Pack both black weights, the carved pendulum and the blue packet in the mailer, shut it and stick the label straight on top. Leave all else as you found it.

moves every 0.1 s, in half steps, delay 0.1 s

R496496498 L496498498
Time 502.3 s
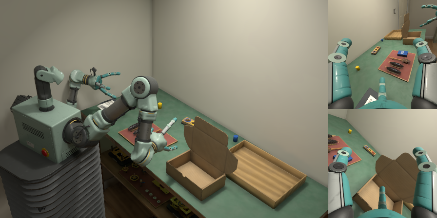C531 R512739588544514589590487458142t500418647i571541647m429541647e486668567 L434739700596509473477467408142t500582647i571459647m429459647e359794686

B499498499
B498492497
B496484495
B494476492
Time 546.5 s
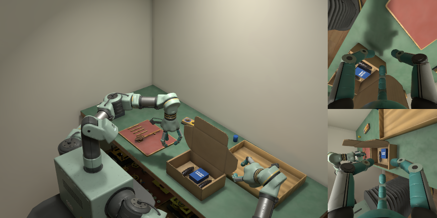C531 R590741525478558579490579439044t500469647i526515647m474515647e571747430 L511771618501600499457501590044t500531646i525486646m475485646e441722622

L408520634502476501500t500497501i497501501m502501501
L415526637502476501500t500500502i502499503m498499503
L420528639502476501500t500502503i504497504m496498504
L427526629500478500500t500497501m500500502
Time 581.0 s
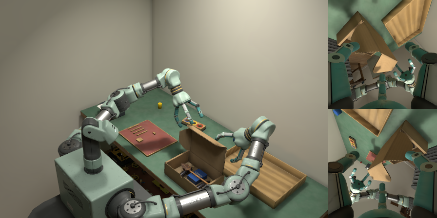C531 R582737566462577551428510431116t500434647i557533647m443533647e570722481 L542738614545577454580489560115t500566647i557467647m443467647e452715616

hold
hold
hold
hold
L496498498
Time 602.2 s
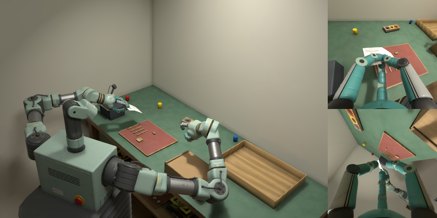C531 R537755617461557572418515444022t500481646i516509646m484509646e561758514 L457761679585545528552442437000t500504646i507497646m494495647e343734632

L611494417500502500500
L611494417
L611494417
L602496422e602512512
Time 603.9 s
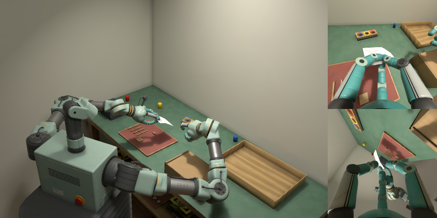C531 R537755616461557572418515444022t500481646i516509646m484509646e561758514 L499760650585545528551443436000t500504646i507497646m494495647e378736638

L496498498
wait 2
B498498500
B494493500
B487484500
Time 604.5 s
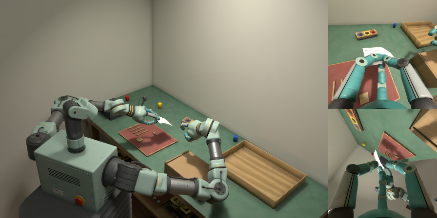C531 R537755616461557572418515444022t500481646i516509646m484509646e562758514 L499760650585545528551442436000t500504646i507497646m494495647e378737637

B480475501
B473467501
B468461501
B463455501
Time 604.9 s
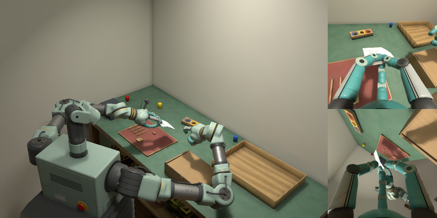C531 R542755606461558572419515444022t500481646i516509646m484509646e567758503 L503760640585545528551442436000t500504646i507497646m494495647e383736627

B459450501
B456447501
B455446501
B455445501
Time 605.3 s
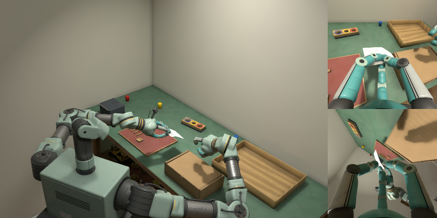C531 R553755584461557572419515444022t500481646i516509646m484509646e578758481 L515760617585545528551442436000t500504646i507497646m494495647e394737604

B456446501
B458448501
B461453501
B465458501
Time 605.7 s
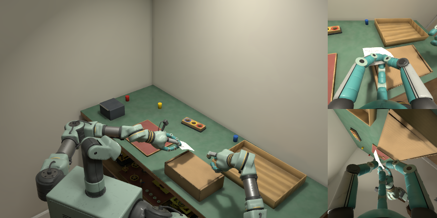C531 R566755558460557572419515443022t500481646i516509646m484509646e591758456 L528760591585545528552443436000t500504646i507497646m494495647e407737579

B470464501
B477471501
B484480500
B491489500
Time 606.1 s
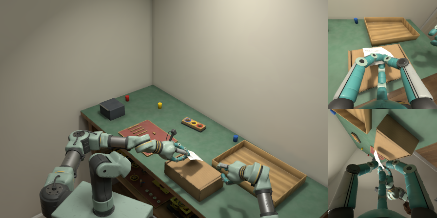C531 R575755541460557572419515443022t500481646i516509646m484509646e600758440 L536760573585545529552443437000t500504646i507497646m494495647e415737561

hold
hold
hold
hold
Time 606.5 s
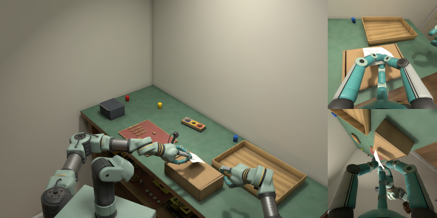C531 R576755539460558571419515443022t500481646i516509646m484509646e602758436 L537760571585545529552442437000t500504646i507497646m494495647e417737558

hold
hold
hold
hold
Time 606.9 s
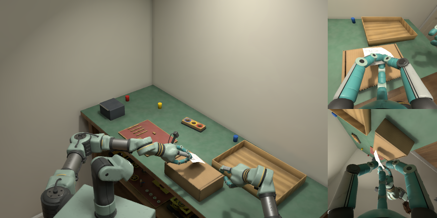C531 R577755538460557572419515443022t500481646i516509646m484509646e602758436 L538760570585545529552443437000t500504646i507497646m494495647e417737558

R491502516497500497500 L498500499498500499500
R483508532492500494500t500505498i494497497m506497497 L499504497497498497500
R469520563484500491500t500503500i497499500m502499500 L501510498494498495500
R459528589480500486500t500506498i493496497m507496497 L500516500492496494500
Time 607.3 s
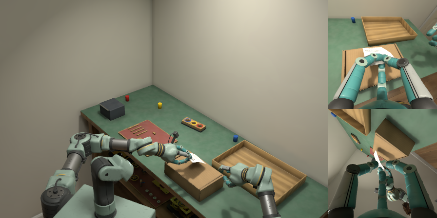C531 R576756540461559571419515443020t500482646i515508646m485509646e602758439 L538760571585545528552442437000t500504646i507497646m494495647e418737558

R451534605474500484500t500514493i483490490m517490490 L502518501490496493500
R450534609475500482500t500503501i498499502m502499502 L503520499490496493500
R448528604475500482500i503502504m497502504 L502520496488496497500
R449522596479500484500t500497502i502502502m497502502 L498522495488498501500
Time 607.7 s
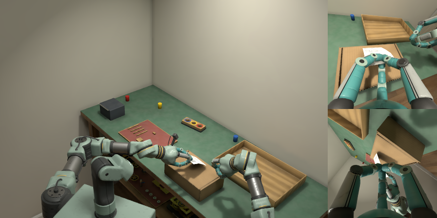C531 R568762557466572561421513440000t500491643i506503643m493503642e597753460 L539764571586543528551436442000t500504646i507497646m494495647e418742557

R449514587480500486500t500508496i490494494m510494494 L496522494489498506500
R450510580483500490500t500500501i501501501m499501501 L494526495489500510500
R450508576483500490500t500498502 L494526495489500515500
R455510569484500491500 L493524497488500516500
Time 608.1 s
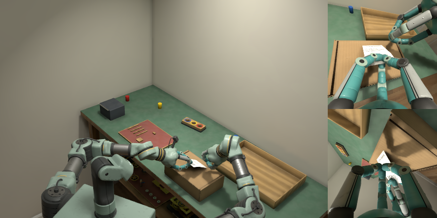C531 R560767573472581551422512438000t500491645i506503644m493504644e587746479 L539768570584547526553434447000t500504646i507497646m494495647e418744557

R465518552488500492500i502501501 L497520497484500519500
R476526533494500495500 L501516498481500522500
R490532513 L503512499478500525500
R497536503 L504510500479500526500
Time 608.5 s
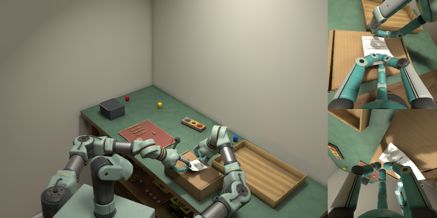C531 R553770584476587544423510437008t500488647i510506647m489506646e576741491 L538773570578559521560435453000t500504646i507497646m494495647e421739557

R501536498 L503504499484500519500
R499532497 L501502498491500511500
R499526497 Li474514479
R497522497 L496498498499500502500
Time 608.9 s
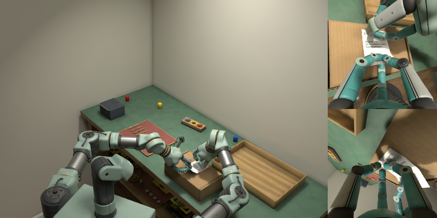C531 R553777585476587544423510437008t500488647i510506647m489506646e575745491 L538775570571569514568439460000t500504646i507497646m494495647e426734557

hold
R498510499i504502502
Ri506502503 Lt500477484i473515476m528519475
Ri508503504 Lt500478485i474514478m527519476
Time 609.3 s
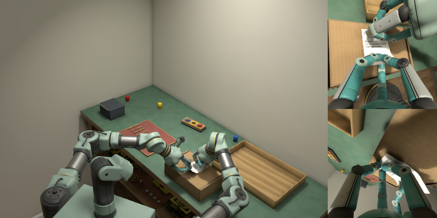C531 R553779584476587544423511437005t500488647i505504644m489506646e576746491 L538775570570570514569439460000t500504646i507497646m494495647e427734557

Ri509503504 Lt500478486i474514479m526518478
Ri510503505
Ri511504505
Ri512504506 Lt500483490i480511485m521514484
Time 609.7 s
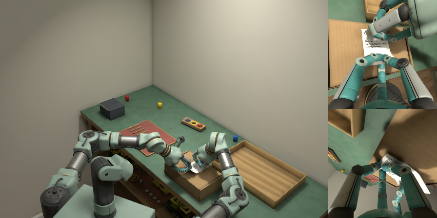C531 R553779584476587544423511437005t500488647i505504644m489506646e576746491 L538775570570570514569439460000t500504646i507497646m494495647e427734557

Ri513504506 Lt500494497i493504496m508505496
Ri514505506 L498496499t500501500i501500500m499500500
Ri515505506 L498496499501500498500t500502500i501499500m498499500
L498494499502500496500t500500499i499501499m501501499
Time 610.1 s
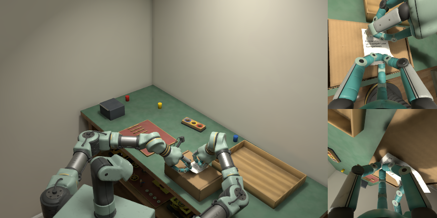C531 R553779584476587544423511437005t500488647i506504644m489506646e576746491 L538775570570570514569439460000t500505647i508496647m493494648e427734557

Ri516506507 L498494499t500500499i499500499m500500499
Ri517506507 L497494501503500497500t500503499i502499499m498499499
L497494501t500510500i506496500m492496499
Ri518507507 L497494501t500505500i501498500m495498499
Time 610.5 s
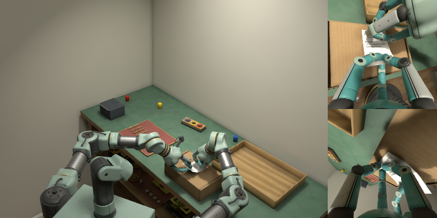C531 R553778585476587544423511437006t500488647i507504645m489506646e575746491 L538774570571569514568438459003t500507646i509496646m492493647e426734557

Ri519507507 L496494498501500498500t500508501i505496501m492497499
L495492497502500496500m493498499
Ri520507507 L494494495502500496500m493498499
Ri521508507 L492494494503500497500t500503500i502498500m494499499
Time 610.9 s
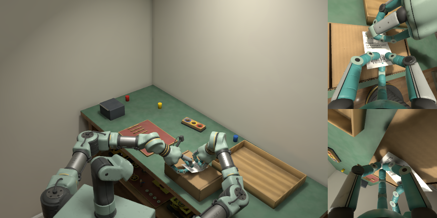C531 R553778585476586544423511437006t500488647i507505645m489506646e575746491 L538774571572568515567438459019t500517647i514492647m484489647e425734557

L493494492503500497500m496500499
Ri522508508 L493494492i501499500m496501499
L493494492502500496500m497502500
Ri522508508 L492494494t500501500i501500500
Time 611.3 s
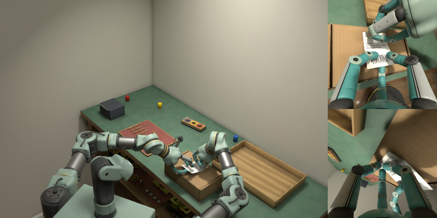C531 R553778585476586544423511437006t500488647i508505645m489506646e576746491 L538774571573566517566438458025t500519647i516490647m481488646e424735557

Ri523508507 L492494494502500496500m497503500
Ri523509507 L493494492502500496500i501499500
hold
Ri524509507 L493494492503502497500t500501500i501499500
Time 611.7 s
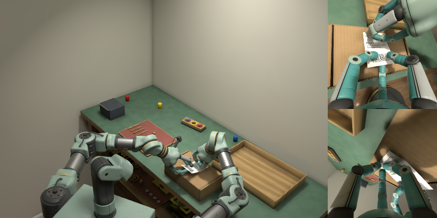C531 R553778585476586544423511437007t500488647i509505646m489506646e575746491 L537773570575564518564437457026t500520647i517490647m480488647e422736557

L494494493m501501500
Ri524510507 L495496496503500497500t500501500i501500500
L497498497502500496500m502499501
Ri524511507 L497498497502500496500t500501500i501499500m501499500
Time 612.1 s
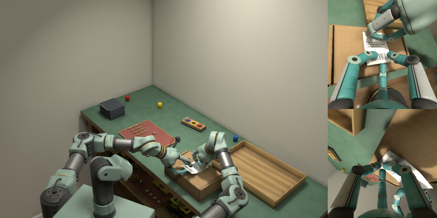C531 R553778585476586544423511437007t500488647i509504646m489506646e575746491 L536772569576562518563437455027t500521647i518489647m480490646e421736557

L495496496503500497500
Ri525511507 L494494493503500497500t500502500i502499500m499499500
L491492491504500495500m499499500
Ri525512507 L488490488m499499500
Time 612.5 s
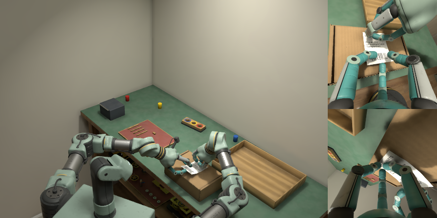C531 R553778585476586544423511437007t500488647i509505646m489506646e575746491 L535772569577561520562436454029t500522647i519489647m481489646e420737557

L488490488504500495500t500501500e487498500
Ri526512508 L491492491
hold
hold
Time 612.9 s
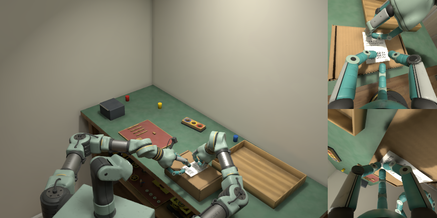C531 R553778585476586544423511437007t500488647i509505646m489506646e575746491 L533771567579558521560436453031t500524647i520488647m480488647e417737558

Ri526512507 L499498497
hold
Ri526513507
L501498498
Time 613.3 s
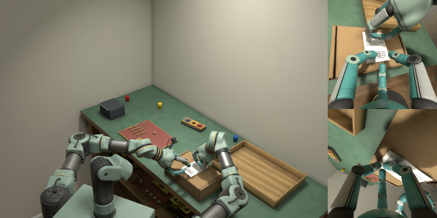C531 R553778585476586545423511437008t500488647i510505646m489506646e575746491 L533771567579558521560435453032t500524647i520488647m480488647e416737558

Ri527513507
L503498497
hold
Ri527513508 L503500497
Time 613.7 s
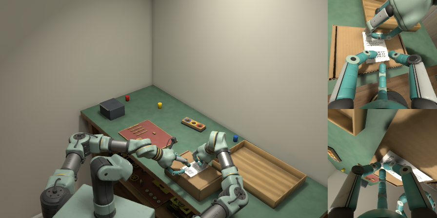C531 R553778585476586545423511437008t500488647i510505646m489506646e575746491 L533771567579558521560436453032t500524647i520488647m480488647e417737558

hold
hold
L501498498
Ri528514508
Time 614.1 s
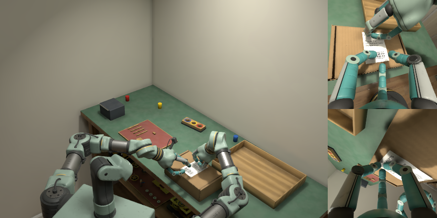C531 R553778585476586545423511437008t500488647i510505646m489506646e575746491 L534771567579558521560436453032t500524647i520488647m480488647e417737558

L490492507t500502500i502499500m498499500
L467480524
R501510494i528514507 L441468552t500504500i504498500m496498500
R499496493 L420460582
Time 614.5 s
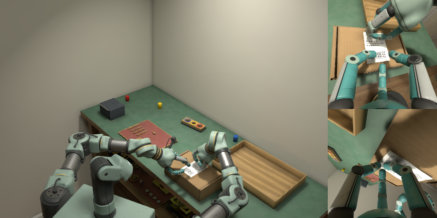C531 R553778585476586545423511437008t500488647i510506647m489506646e575745491 L530769569579558521560436453035t500526647i522487647m478487647e412735558

R494486489 L411460607502500496500t500504500i504498500m496497500
R482480481 L409460621509500489500i503498500m497498500
R471486471i520510505 L409468621516500481500t500504500i504498500m496498500
R460496462i513507503e509522486 L411474616521498474500
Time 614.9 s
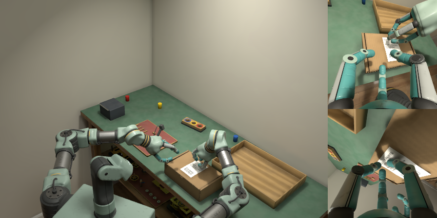C531 R551775583476587544423511437018t500488647i524511651m489506646e577744490 L515762588581555522558435451044t500530647i526485647m474485647e398734556

R460508462i506505502 L423480595520498476500
R471522473i501503501 L450486561515498483500
R485530484i499503500 L477492527
R494534493i498503500 L495496506503500497500
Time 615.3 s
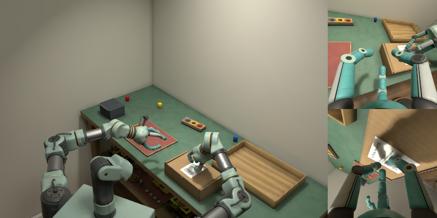C531 R546775579477587544423512437018t500488647i525509651m489506646e578747488 L503759604586542528550433445049t500533647i528484647m472484647e390739554

Ri498504501
R496518500i500506502
R494502499i503506503
R489484495
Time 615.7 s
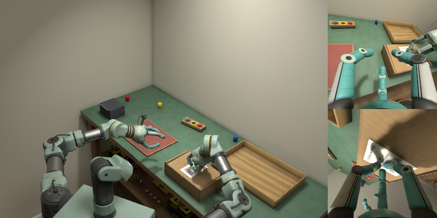C531 R546778578477587544423511437009t500488647i511506647m489506646e578749488 L503759605587540528549433444049t500533647i528484647m472484647e390740554

R479476484
R462476467
R457490460i498498499
R463506465i495495497
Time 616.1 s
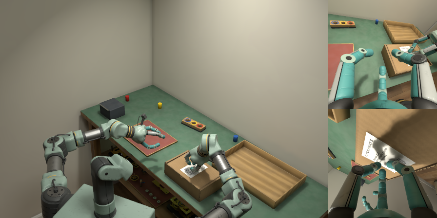C531 R542775576476587544423511437013t500488647i516512650m489506646e579748487 L503759605587540528549433444049t500533647i528484647m472484647e390740554

R479522479i495495497
R492528490
R497524497
hold
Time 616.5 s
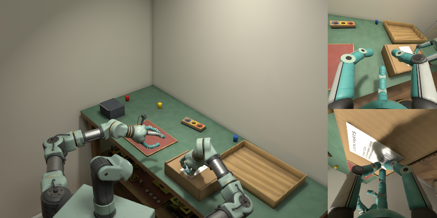C531 R537778571476587544423511437009t500488647i510507647m489506646e580751486 L503759605587540529549433444049t500533647i528484647m472484647e390740554

R501500498
R502482501i505501503 L501498498
R513472510i506502503
R532468526
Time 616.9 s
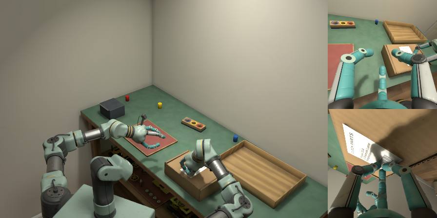C531 R538779571476587544423511437007t500488647i508505646m489506646e580751486 L503759605587540529549433444049t500533647i528484647m472484647e390740554

R555476543i501500500
R573486560i499500499
R573498560
R556512546
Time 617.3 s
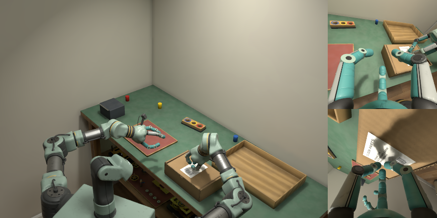C531 R546775578476587543423510437009t500488647i511506647m489506647e578746489 L503759605587540529549433444049t500533647i528484647m472484647e390740554

R532520526
R514524509
R504520500
hold
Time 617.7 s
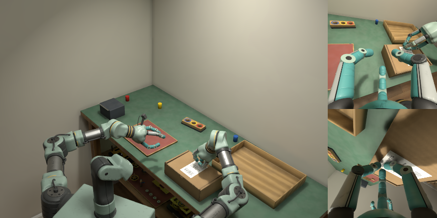C531 R553778585476587543423510437008t500488647i509506646m489506646e575745492 L503759605587540528549433444049t500533647i528484647m472484647e390740554

R501508498i503500502
Ri505501503
Ri506501504
Ri508501504
Ri509502505
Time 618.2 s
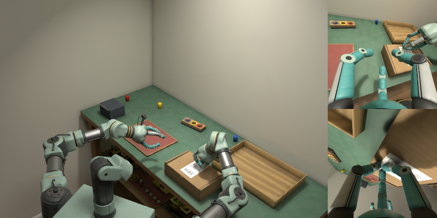C531 R553778585476587544423511437005t500488647i506505645m489506647e575746491 L503759605587540529549433444049t500533647i528484647m472484647e390740554

Ri510502505
R498496499t500498500i513503505m498501500
R498474499i514504504
R501452487502500501500t500495500i518506504m496502500
R507434466507500503500i515506503
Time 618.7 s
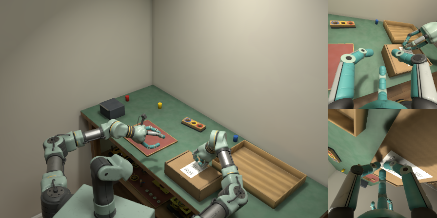C531 R553776585476587544423511437013t500486647i515507648m488507646e575745492 L503759605587540528549433444049t500533647i528484647m472484647e390740554

R515432434512502508500t500494500i504503499m495503500
R526446406517502510500t500495500i497501498m496503500e571528418
R532462387520502514500t500494500i498501498m494503500e575552396
R536474380522500515500t500495500m495503500e572556383
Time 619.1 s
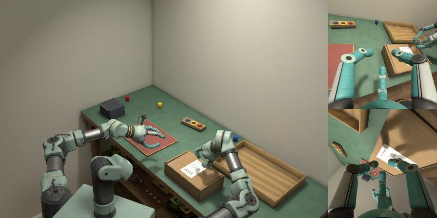C531 R556766574473582550422512439027t500480647i521511648m483510646e584744483 L503759605587540528549433444049t500533647i528484647m472484647e390740554

R536474380524500515500t500494500i503503499m494503500e563552377
R534474379524500515500
R533474381522500515500t500494500i505503500m495503500
R531474384522500515500
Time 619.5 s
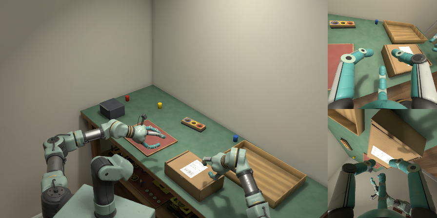C531 R563761553467571562420514441037t500473647i523513647m477513646e596753461 L503759605587540528549433444049t500533647i528484647m472484647e390740554

R529476394520500514500t500495500i504502500m496503500
R524480410516500512500m497502500
R519484430513500510500i502502500
R511488452508500506500m498501500
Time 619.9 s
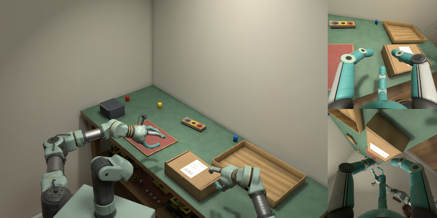C531 R568757536462561570419515443048t500468647i527516647m473516646e602758438 L503759605587540529549433444049t500533647i528484647m472484647e390740554

R504492471
R501494487502500501500i501500500
hold
hold
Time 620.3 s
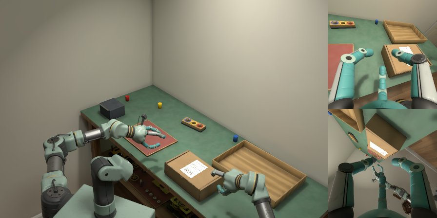C531 R569756531461558572418515444050t500467647i528517647m471517647e603759430 L503759605587540529549433444049t500533647i528484647m472484647e390740554

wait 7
R497498497
hold
hold
hold
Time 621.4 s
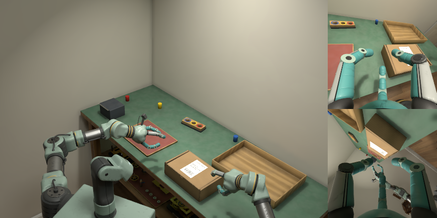C531 R569756531461558572418515444050t500467647i529516647m471517647e603759429 L503759605587540529549433444049t500533647i528484647m472484647e390740554

hold
hold
hold
hold
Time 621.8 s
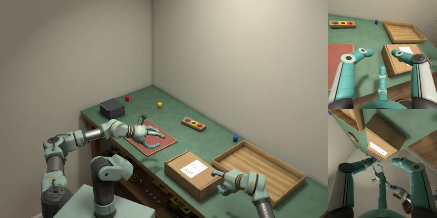C531 R569756531461558572418515444050t500467647i529516647m471517647e603759429 L503759605587540529549433444049t500533647i528484647m472484647e390740554

done
